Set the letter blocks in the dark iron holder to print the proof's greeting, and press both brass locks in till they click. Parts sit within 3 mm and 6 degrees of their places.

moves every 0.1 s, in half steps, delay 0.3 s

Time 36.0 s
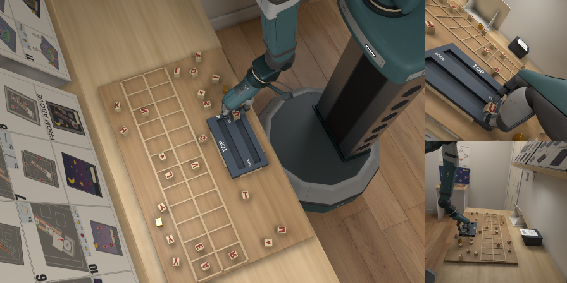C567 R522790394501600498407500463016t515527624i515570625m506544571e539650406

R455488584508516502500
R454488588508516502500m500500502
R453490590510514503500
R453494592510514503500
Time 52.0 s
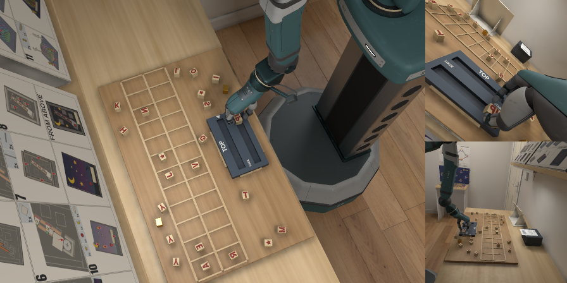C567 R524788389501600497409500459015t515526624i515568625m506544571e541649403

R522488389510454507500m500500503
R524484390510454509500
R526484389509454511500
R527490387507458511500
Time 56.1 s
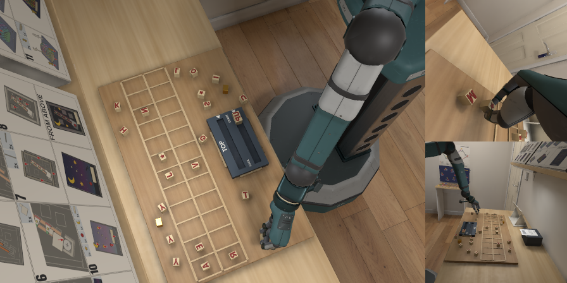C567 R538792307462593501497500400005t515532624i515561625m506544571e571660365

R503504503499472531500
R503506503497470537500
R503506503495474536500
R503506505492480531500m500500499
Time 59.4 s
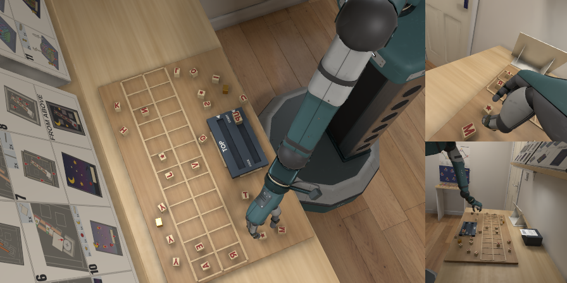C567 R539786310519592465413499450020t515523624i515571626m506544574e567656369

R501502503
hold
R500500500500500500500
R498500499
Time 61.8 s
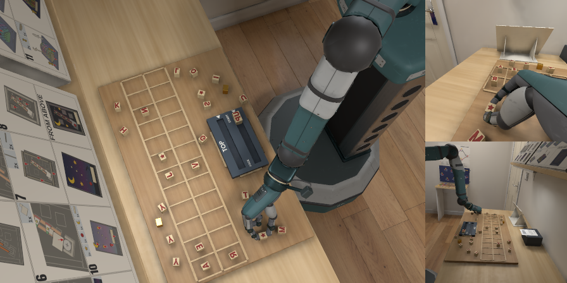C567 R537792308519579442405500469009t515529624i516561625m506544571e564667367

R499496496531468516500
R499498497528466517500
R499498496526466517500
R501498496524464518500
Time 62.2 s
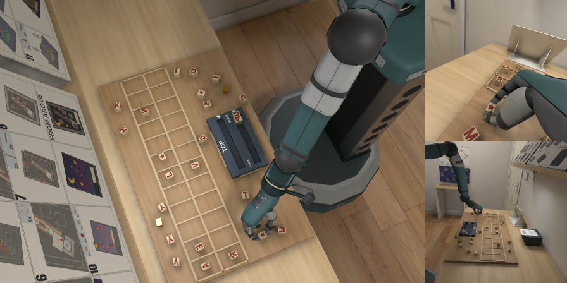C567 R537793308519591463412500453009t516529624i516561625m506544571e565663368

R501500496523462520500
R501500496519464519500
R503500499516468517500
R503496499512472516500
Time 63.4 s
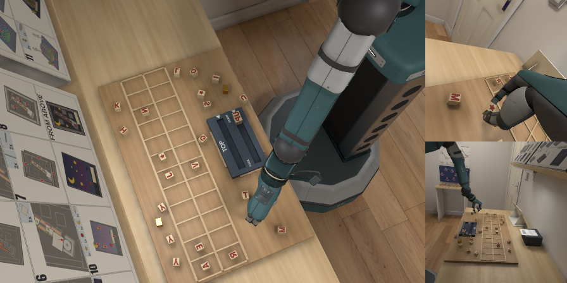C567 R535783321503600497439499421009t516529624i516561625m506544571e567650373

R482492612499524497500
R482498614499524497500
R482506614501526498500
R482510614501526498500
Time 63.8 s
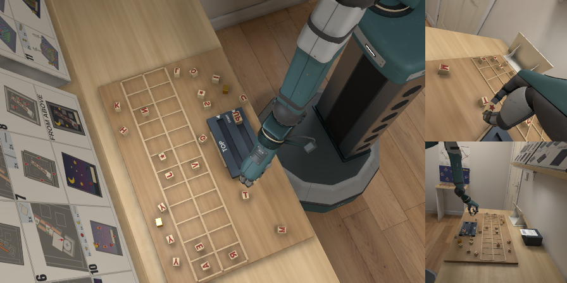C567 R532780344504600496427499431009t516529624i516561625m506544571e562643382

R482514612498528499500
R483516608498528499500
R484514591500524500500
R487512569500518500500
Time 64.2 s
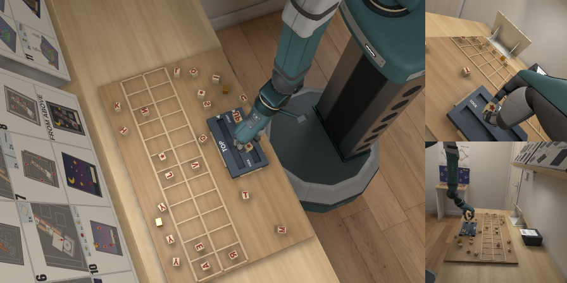C567 R529782368504600494415500447009t516529624i516561625m506544571e554641391

R492506539500512500500
R497502516
hold
hold
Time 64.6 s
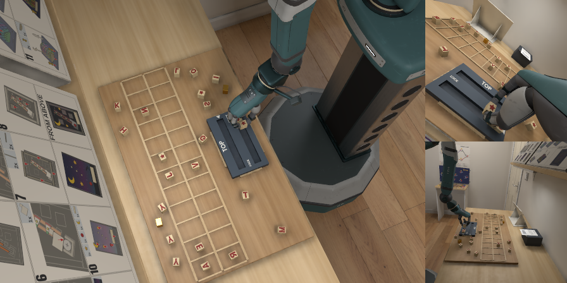C567 R526784384503600492408500461009t516529624i516561625m506544571e546644400

R497508501501498503500
R497516501
R498518499499500502500
R500514500
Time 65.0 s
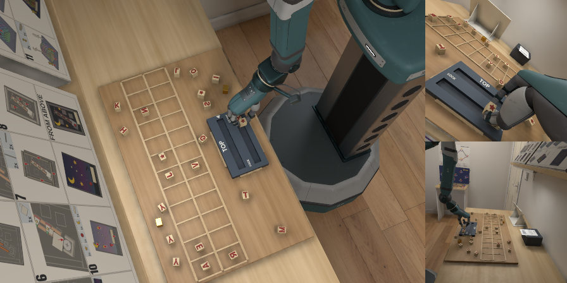C567 R526784385503600492407499462009t516529624i516561625m506544571e545644401

R500510500
R500508500
R500506500
R500508500
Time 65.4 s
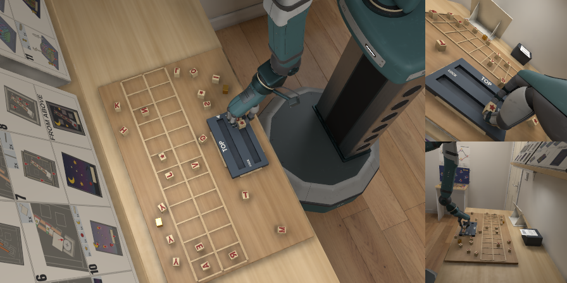C567 R526788385501600492408498462009t516529624i516561625m506544571e543648400

R499510502
R499510502
R498506506502500501500
R498502508
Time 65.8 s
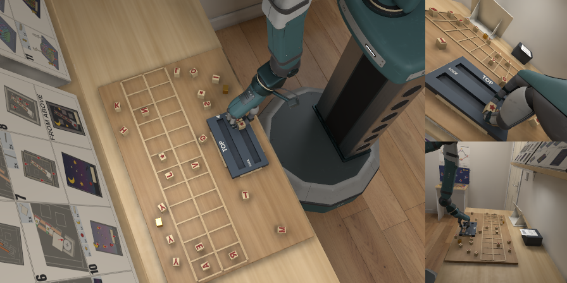C567 R526790385501600492408498462009t516529624i516561625m506544571e542650400

R498502506
Rt500502500i500498500m500500499
R499502502t500501500i500499500
Rt500499500i500501500m500500501
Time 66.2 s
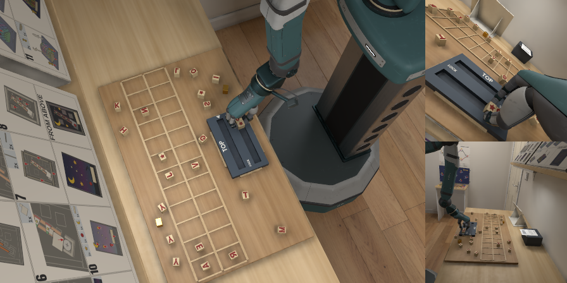C567 R525791386501600493408498462009t516529624i516561625m506544571e541651400

Rt500496500i500503500m500500501
Rt499494500i500505500
hold
hold
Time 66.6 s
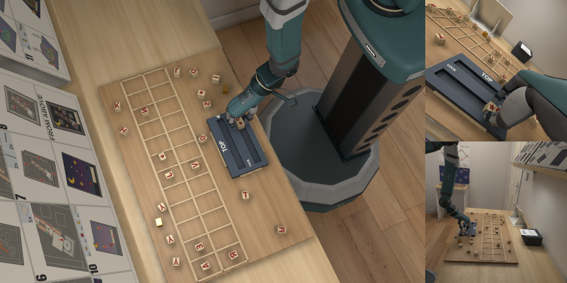C567 R525791387501600493408498462010t516529624i516562626m506544571e541651401

Rt500497500i500502500
Rt500497500i500502500
Rt500497500
hold
Rt500497501
Ri499501500
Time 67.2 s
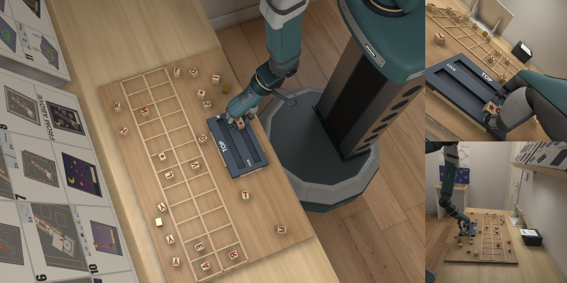C567 R525791387501600493408498462017t516524624i516566625m506544572e541651401

R501498498500498500500
R505480491502494501500i500499500
R507464477504486501500t499500500i500502500
R518468443507472504500t500503500m500500501
R528482410510458507500m500500502
R533488393512452508500t500502500
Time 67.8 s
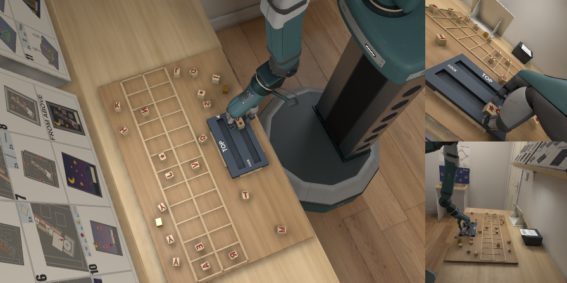C567 R525789386501600494408499460020t516521625i516567625m506544572e542650400

R536486390510452507500
R538484390510452509500m500499501
R539488388510454509500
R541496389507456511500
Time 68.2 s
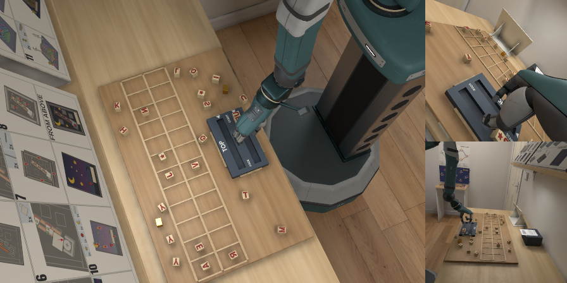C567 R530784370497600501423498437018t516524625i516569625m506544573e552644391

R541502389507456511500
R541508389507458513500
R540512391504460514500
R541516393502462513500
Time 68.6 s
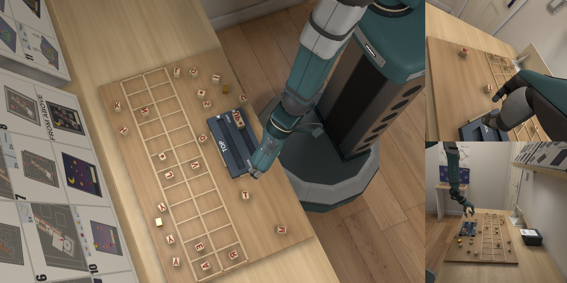C567 R537782347489599506449499414018t515524625i516569625m506543574e563643381

R540514397502464513500
R532514418503472511500
R523514444500482506500
R513510471499490504500
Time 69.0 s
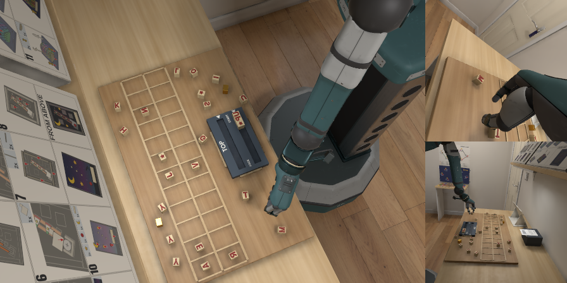C567 R544784325477597505477500403018t515524625i516569625m507543574e571648371

hold
hold
hold
hold
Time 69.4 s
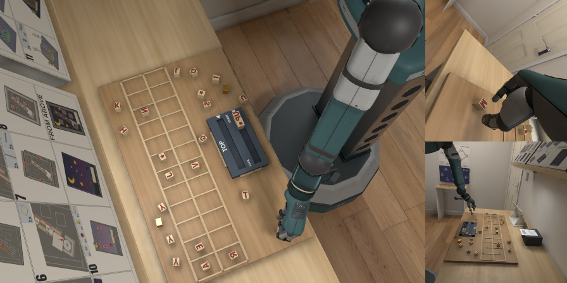C567 R549787312471596503492500400018t515524625i516569625m507543574e576653366

hold
hold
R500500500
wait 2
R503512497501502498500
R506524495
R503526497501500498500
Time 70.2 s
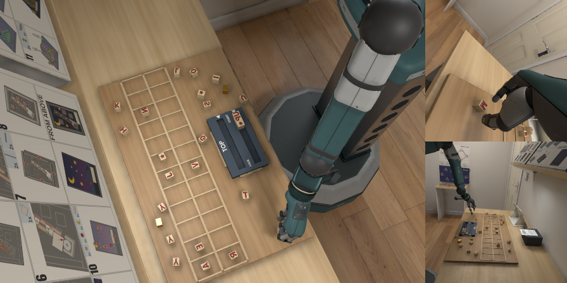C567 R549787311471596502492500400018t515524625i516569625m507543574e576653366

R501520498t500506500i500495500
R502512501
Rt500506500i500495500
Rt500505500i500495500
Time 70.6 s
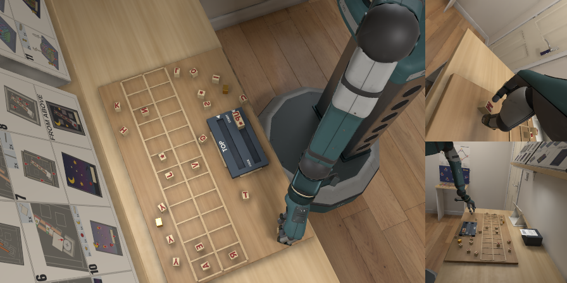C567 R550792310472596503492500400017t515524625i516569625m507543574e576656365

Rt500505500i500495500
Rt499505500i500495500
Rt500501500i500498500
Rt500503499i500497499m500500499
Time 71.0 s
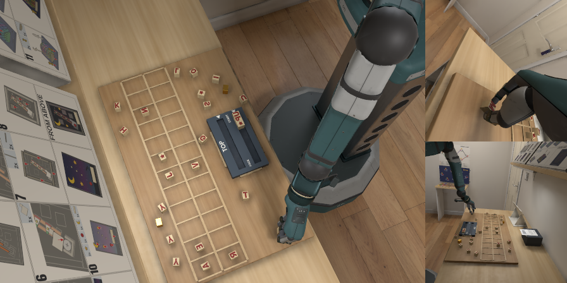C567 R550793311472596503492500400006t516532625i516562626m507543574e576658364

Rm500500498
Rt500505499i500495499m500500497
R500502500499498502500i501495499
R500502500500490508500
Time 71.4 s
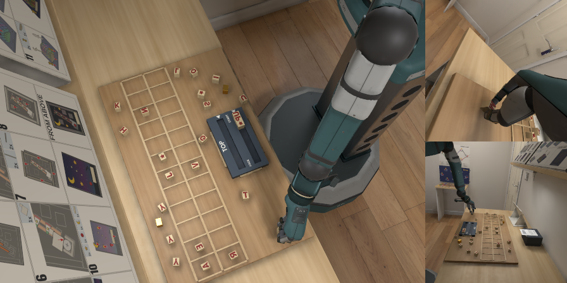C567 R550793311472596503492500400005t515533625i515561626m507543574e576658364

R501502503501480517500
R503504503500472527500
R503506503498468533500
R503506503496468534500
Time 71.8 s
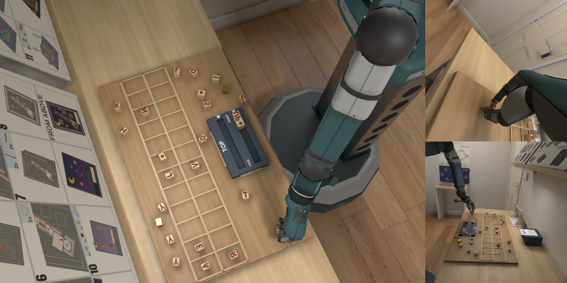C567 R550793310468595501497500400004t515533625i516560626m507543571e576658364

R503506505493470536500
R503506505492474533500
R503506505493480529500t501504499i500497499m500500499
R501504503495488517500t500501500i500499500
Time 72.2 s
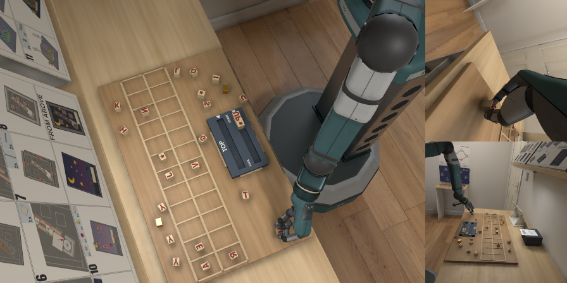C567 R550793311447584489520500402004t515533625i516560626m507543571e577660363

Rt500499500i500501500m500500501
Rt500497500i500503500m500500501
Rt500495500i500505500
Rt500491499i499509499m500500501
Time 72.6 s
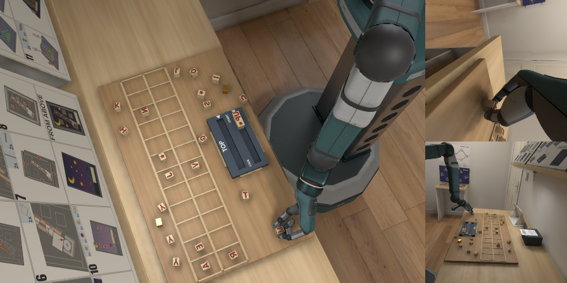C567 R550794311436573478532500405005t515532625i516561626m507543571e577665361

Rt500493499m500500502
Rt501496500i500504500
hold
Rt500501500
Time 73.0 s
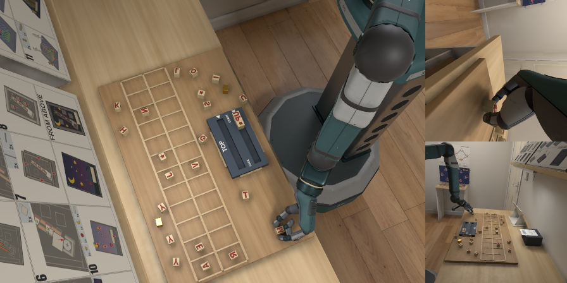C567 R550794311436573478532500405015t515526625i515567625m507543572e577665361

R500496500501500498500t500499500i500501500m500500501
R498484499502504494500
R498472499505510485500t500499500
R497474497508522469500
R493480496510536455500
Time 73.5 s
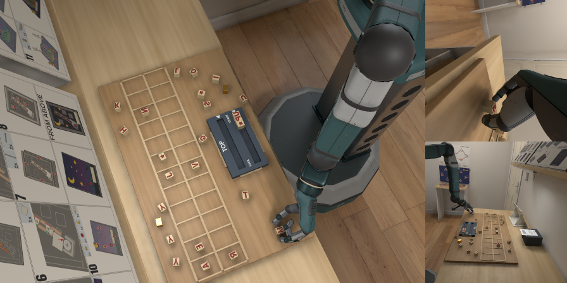C567 R550793311436574479531500405019t515523625i515571626m507543574e577665361

R491486495507546450500
R492488498503550451500
R496488501498552453500
R495490503495556456500
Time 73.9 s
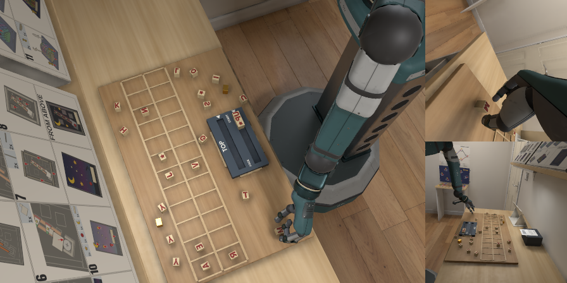C567 R549788310455589494511500401020t515523625i515571626m507543574e577657364

R494492505490558459500
R496494505485558462500
R500498508482558465500
R499500510477558466500
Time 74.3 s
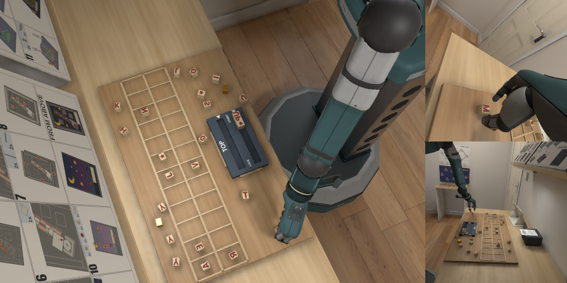C567 R550787311487599504471500404020t515523625i515571626m507543574e575653366

R500500515473556466500
R502502515470554470500
R504504516463552472500
R502504515460548473500
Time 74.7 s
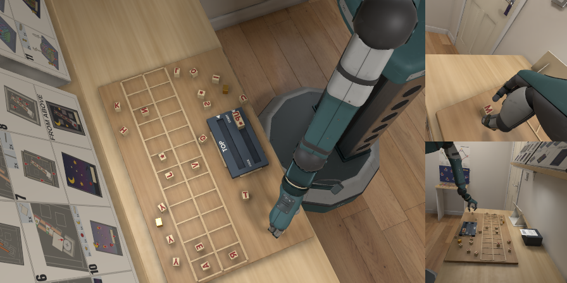C567 R550786312513598488434500425020t515523625i515571626m507543574e573652368

R502506513463538478500
R501508509471526485500
R500506506483514493500
hold
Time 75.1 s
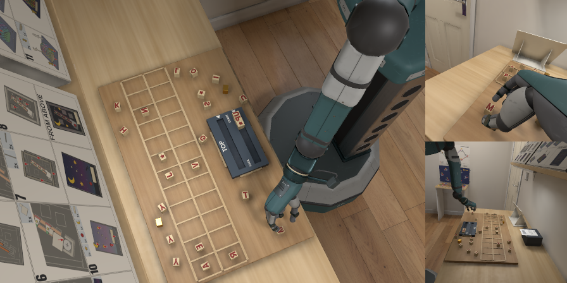C567 R551786314523587456411500454020t515523625i515571626m507543574e571655367

R500500500
R500500500500500500500
R499500497
R491504489
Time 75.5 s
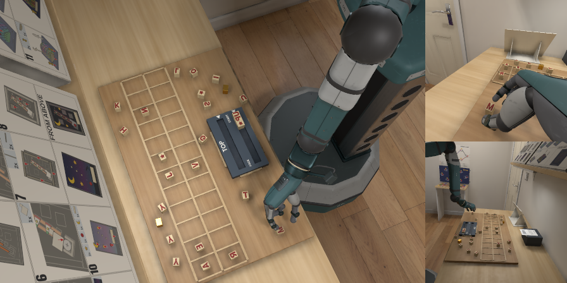C567 R551787315523580445407500462020t515523625i515571626m507543574e570659366

R483510480
R488516486
R495518496497500501500
R499518502
R497514501500500500500t500506500i500494500
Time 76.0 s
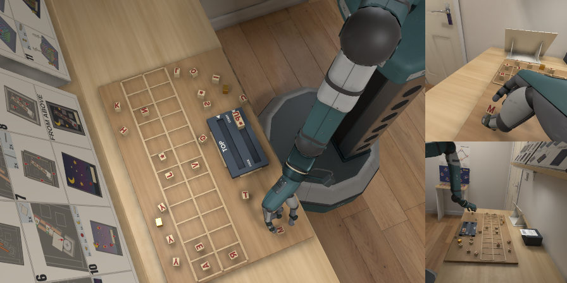C567 R550788312523580445407500462020t515523625i515571626m507543574e570661366

R499510502
Rt500506500i500494500
Rt500505500i500494500
Rt500505500i500494500
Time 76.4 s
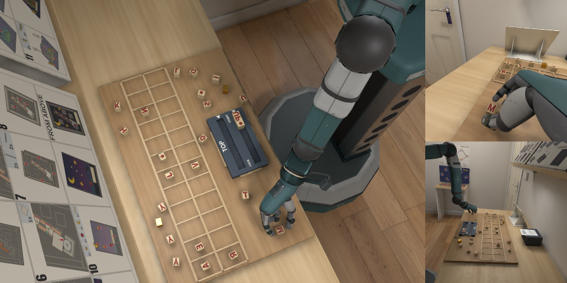C567 R549792312522580444407500463018t515524625i515570626m507543574e569665365

Rt500505500i501494500
Rt500503499i500496499m500500499
Rm500500498
Rm500500497
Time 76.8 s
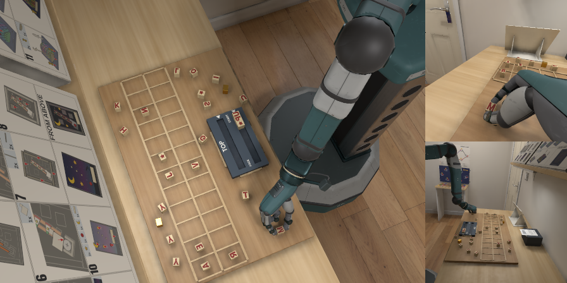C567 R549792312522580445407500463008t515530625i515563626m507543574e569665365

hold
hold
R499500497509494505500
R499498496519486508500
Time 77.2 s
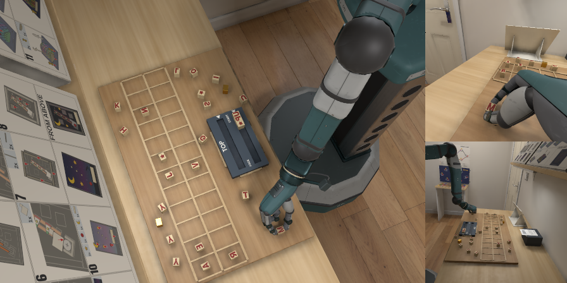C567 R549792312522580445407500463008t515530625i515562626m507543572e569665365

R499498496526478512500
R499498497527474515500
R499498497526472517500
R501498496524470516500
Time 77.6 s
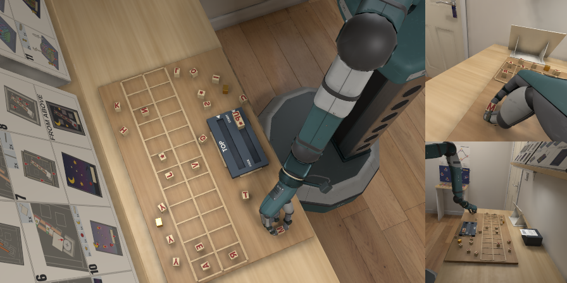C567 R549792312523586453410500456008t515530625i515562626m507543571e569663365

R501498496524468518500
R501500496522468517500
R501500498519468519500
R501500498517468518500
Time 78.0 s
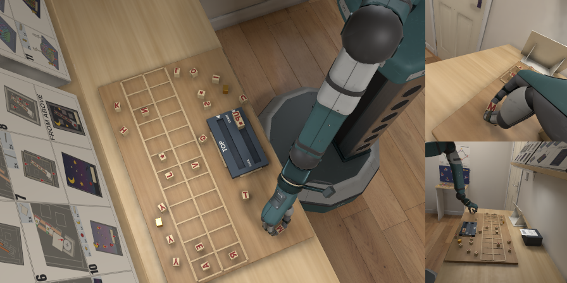C567 R549792312519595475422499438008t515530625i515562626m507543571e570659366

R503500497514470517500
R503496499510476514500
R499476502506486508500
R496456511501498503500
